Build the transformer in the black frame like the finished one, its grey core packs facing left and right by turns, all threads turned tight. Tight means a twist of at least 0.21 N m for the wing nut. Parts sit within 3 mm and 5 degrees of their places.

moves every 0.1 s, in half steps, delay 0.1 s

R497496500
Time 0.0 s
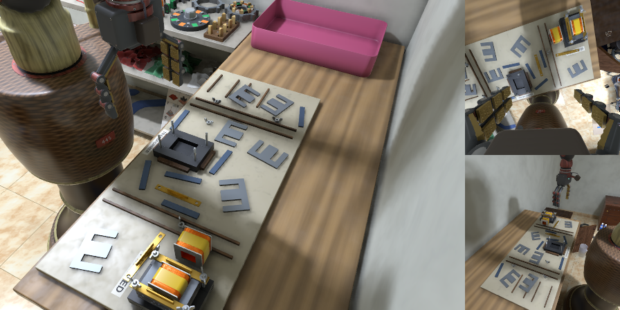C546 R459596382499600500436500423132e396466439

B496499506
B487498520
B476496538
B467494552
B463492559
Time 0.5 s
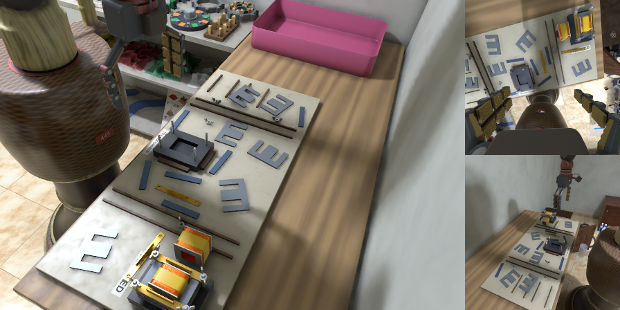C546 R459596392499600501442500418132e392466444

B463492559
B468494551
B476496537
B488498519
hold
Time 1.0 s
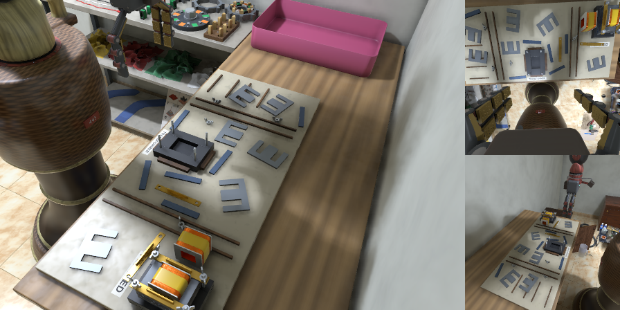C546 R453596415499600500458500409132e380466454

hold
hold
hold
hold
hold
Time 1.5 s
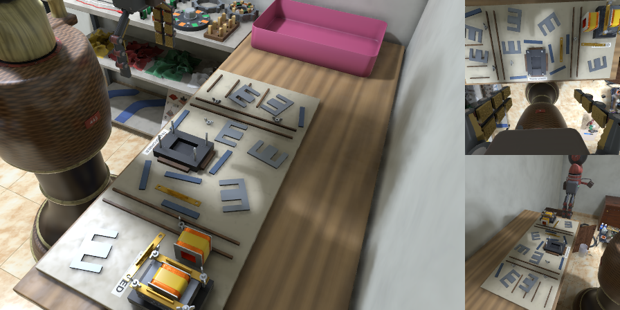C546 R454596415499600500458500409132e379466455

hold
hold
R499484498
R498472494500500500460
R503470479500500500460
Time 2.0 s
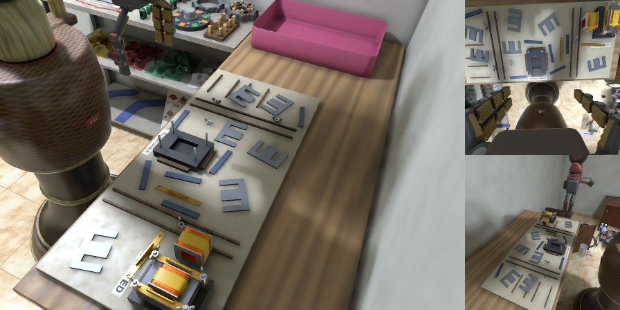C546 R454594415499600500458500409132e378466455

R510480462500500500460
R520490436
R529496415
R533498403499498498460
R533498398499498498460
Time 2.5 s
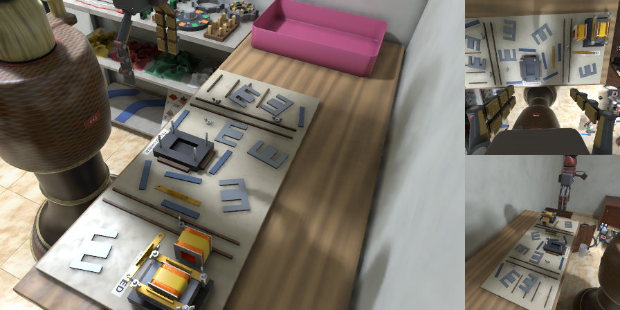C546 R460591400499600501458501409116e384467449

R531496397497498499460
R533496395497498499460
R534498397
R534498397
R535498399
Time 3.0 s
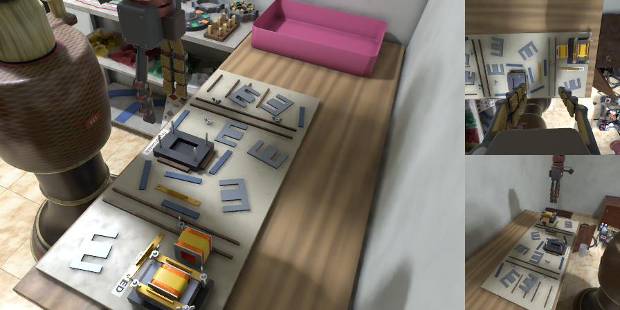C546 R470591372499600501460501408070e397474434

R535498399
R533496405497498499500
R529500415
R525508433
R518522452
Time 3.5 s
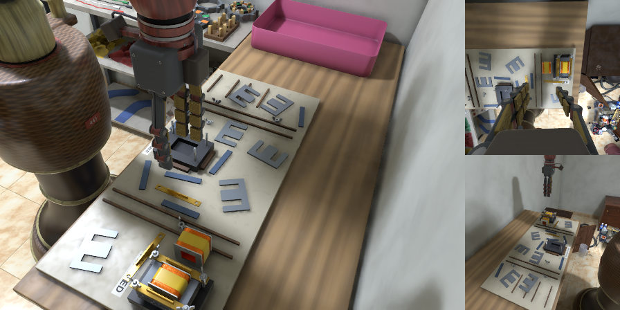C546 R479591346499600501461501408062e408485417

R509540474
R503554493
R499562503
R499562506
R498566504
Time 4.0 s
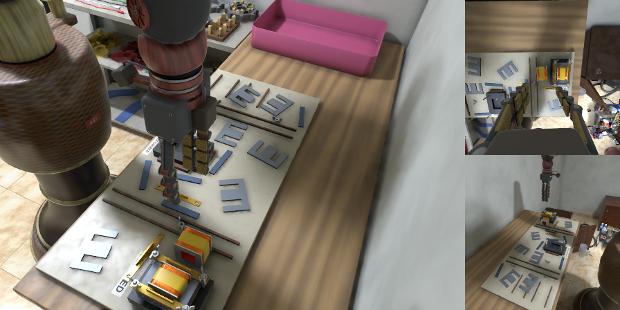C546 R481605340499600501461500408062e413492410

R499564503
R499564503
R498564504
R498564504
R498562504
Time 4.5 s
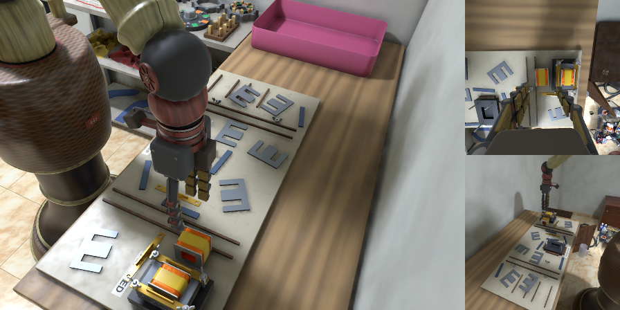C546 R481624340499600501461500408062e417499405

R499560503
R499558503
R499544503
R498526504
R498506501
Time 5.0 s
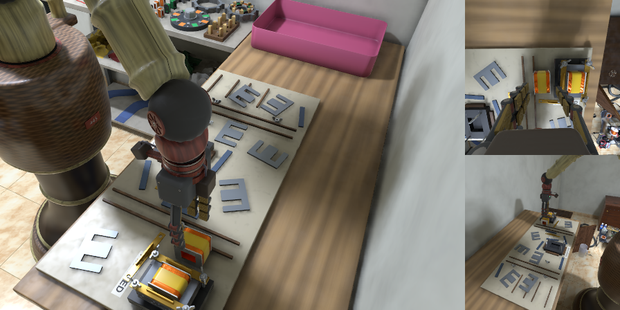C546 R481639340499600501461500408062e421507401

hold
R498496504
hold
hold
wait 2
R498492504
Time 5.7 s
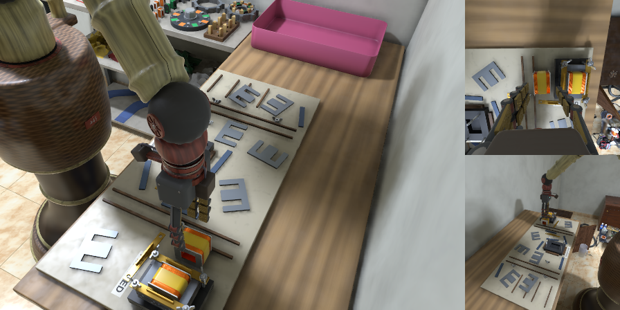C546 R481640341499600500461500408062e422508401

hold
hold
hold
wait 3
R501508502
R503520501
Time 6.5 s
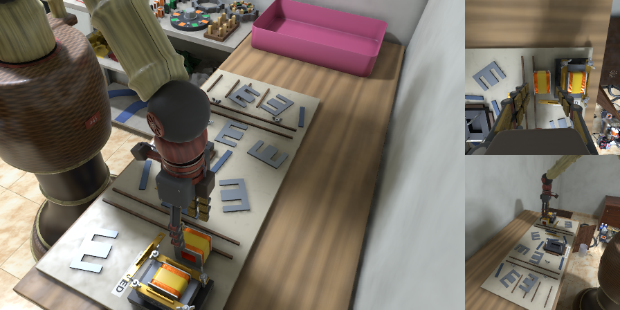C546 R481639341499600500461500408062e421507401

R506532501
R506536501
R501528502
R499518503
R497506502501498497500
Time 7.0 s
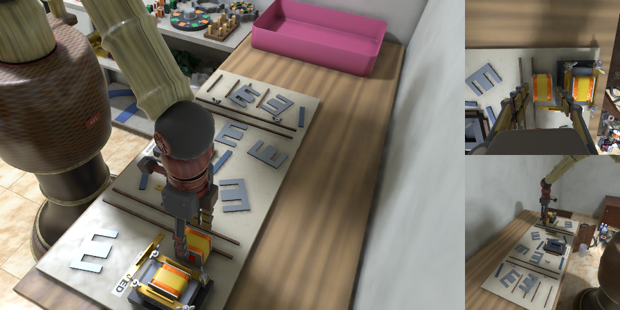C546 R482648340499600500461500408062e424513399

hold
R498496501500500500500
R499496503500500500478
R501496504500500500500
R499496503
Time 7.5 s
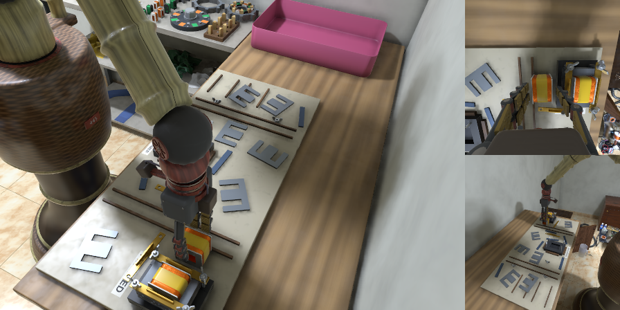C546 R482649340500600501461501408062e424513399

hold
hold
hold
hold
hold
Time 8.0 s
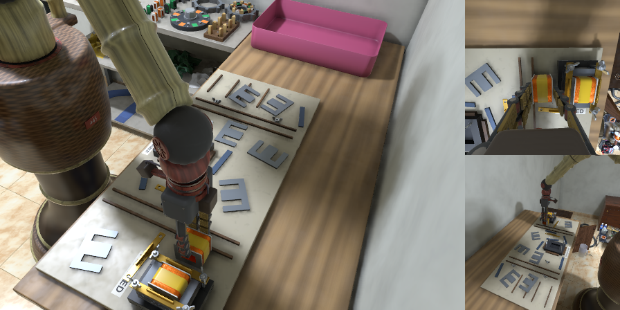C546 R482649340500600501461501408047e424513399

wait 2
R499480503
R499462503
R500428500
R496404505
R497402517
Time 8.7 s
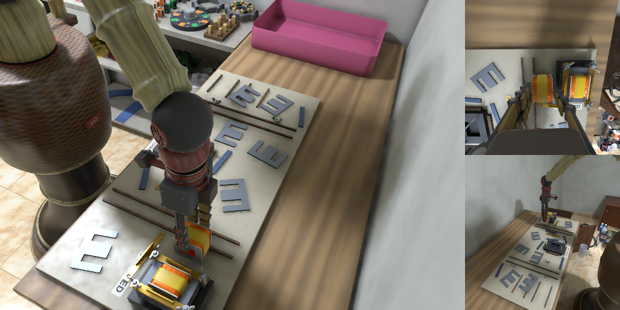C546 R482640340500600501461501408046e423510400

R495418532
R490448557
R488472578500502500500
R484488598
R484490608
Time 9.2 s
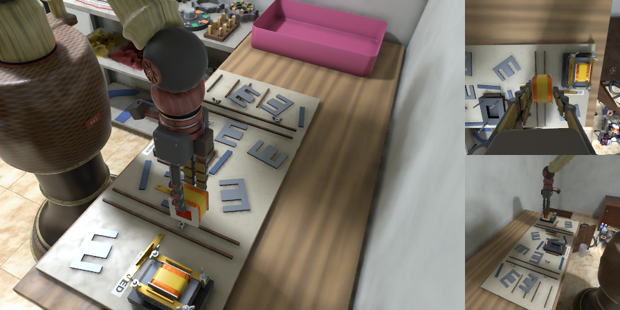C546 R480626354500600500460500408046e417496411

R482492613501502502500
R482492613
R481492612
R481494612502502499500
R481494612
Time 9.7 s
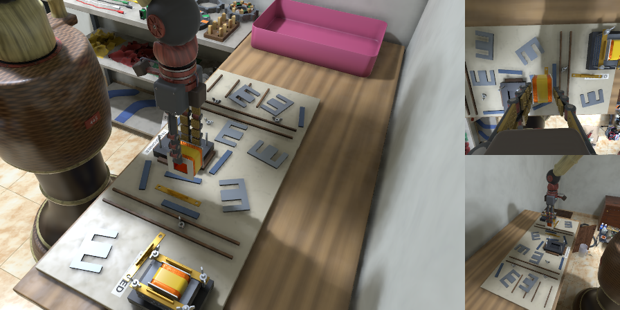C546 R475626384500600500459500409046e412486427

R480494610
R482494602
R484500591503502501500
R488520571
R492540549
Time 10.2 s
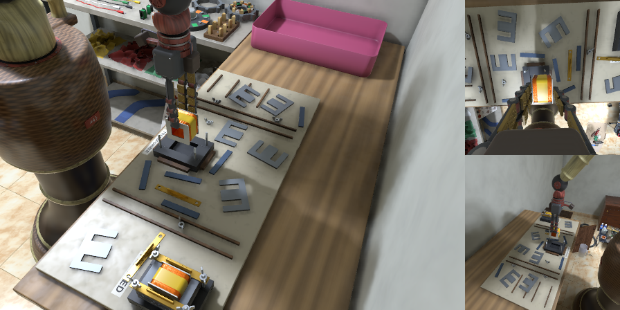C546 R471627411501600500458500409046e407480441

R495554525
R497552507
R496540501
R497522499
R497506499
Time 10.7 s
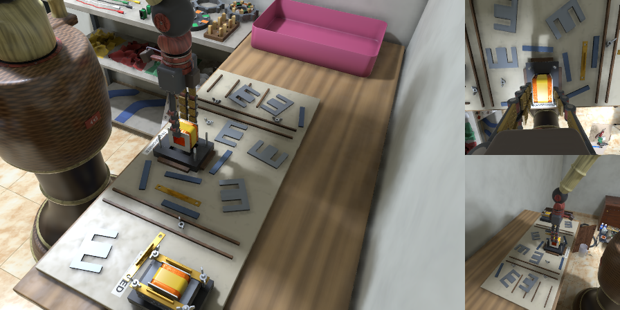C546 R470641416500600501458501409046e414485440

hold
hold
hold
hold
R496494498
R497494495
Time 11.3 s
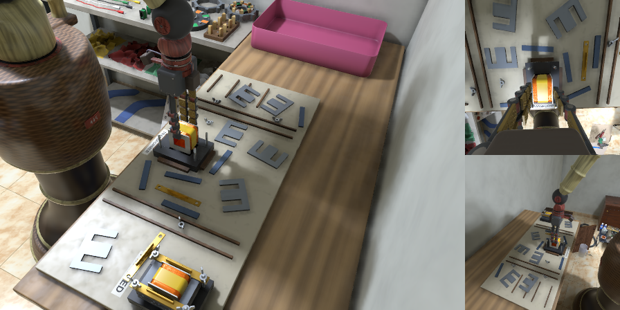C546 R470642416500600501458501409046e415486440

hold
hold
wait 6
R496494501
R494494502
hold
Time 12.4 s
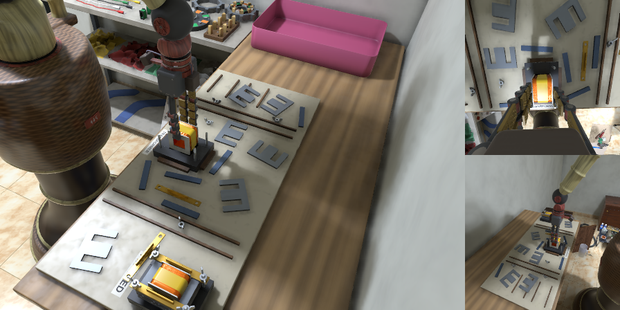C546 R470642416500600501458501409046e415486439

hold
R497496499
R499498498
R497498499
R497498499
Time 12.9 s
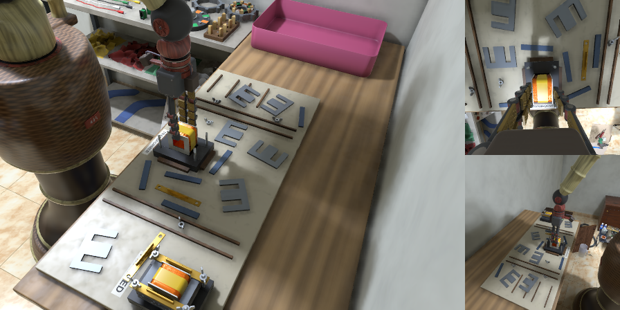C546 R470643416500600501458501409046e415487439

R497498499
R497498499
hold
hold
hold
R499500498
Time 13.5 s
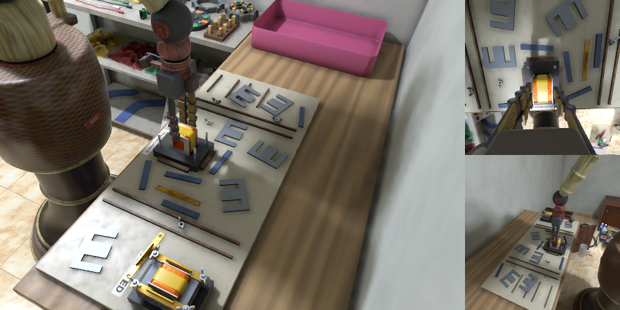C546 R469644416500600501458501409046e416487439

R497506499
R497508499
R497506499
hold
hold
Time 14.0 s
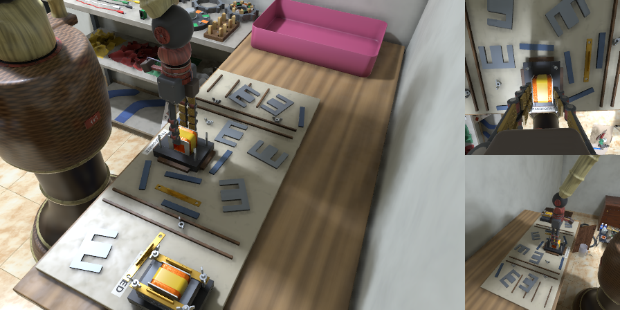C546 R469647416500600501458501409047e418489438

R497494499
hold
R497498499500500500513
hold
hold
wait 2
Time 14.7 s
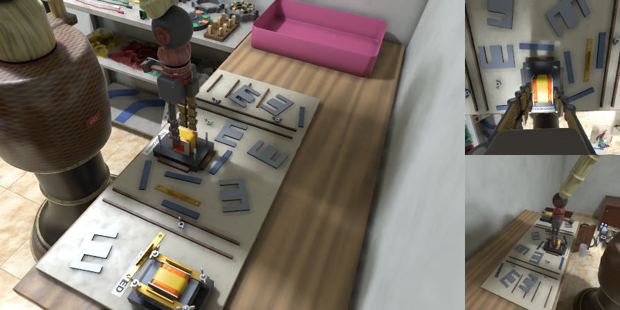C546 R469647416500600501458501409046e418489438

hold
R497496499
hold
hold
hold
R497484499
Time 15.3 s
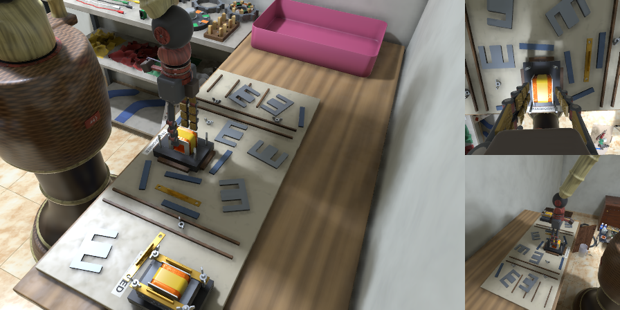C546 R469647416500600501458501409060e418489438

R498472497500502500500
R498462489500514500500
R498462479500530500540
R499476467500548500540
R498494458500562500540
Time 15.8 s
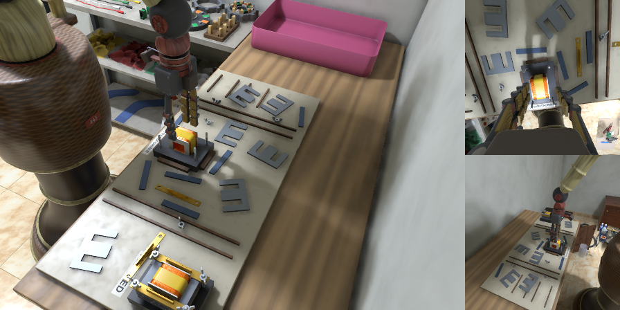C546 R469639413500600500444500417060e414486439

R498504451501574502540
R499502448500580500540
R499502448500580500540
R497502449500580500536
R498502451500576500500
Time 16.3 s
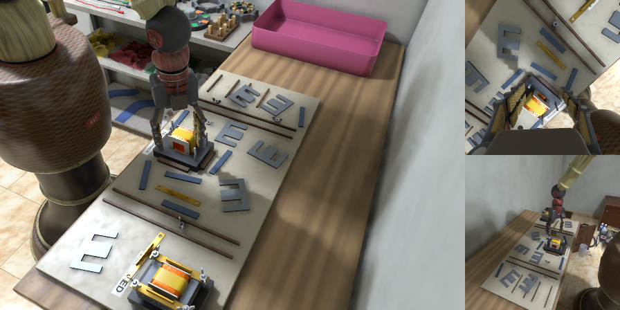C546 R470641400500600501404500473084e415488432

R497508456498568501500
R499524467498552501500
R499544477500538500500
R499554488499520498500
R498552497
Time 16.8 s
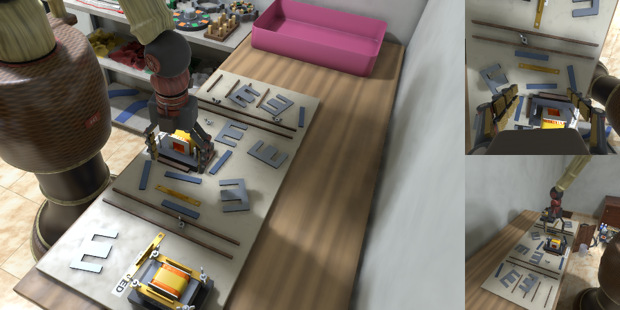C546 R470648390499600501403499524107e418493425

R498538501497500499500
R498522501
R497510502
hold
hold
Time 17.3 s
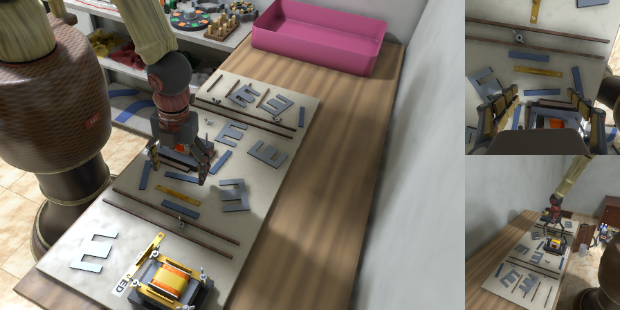C546 R470656390500600500403500525107e422499422

hold
hold
R498496501
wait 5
R499504503
R499512503
R501522502502500499500
R500524500
